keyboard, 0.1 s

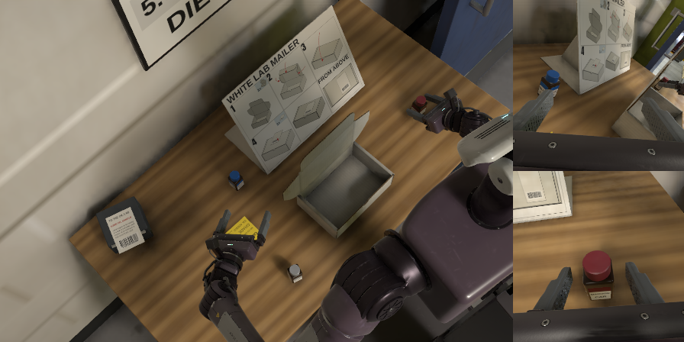R 344 1644 895, -54 55 64, 77 0 64, 65. L -156 1528 525, 28 24 93, 91 -36 -18, 110. Base. Camera 2488, -8 92 39, 100 9 0

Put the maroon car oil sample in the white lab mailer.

R> x40 L> x10
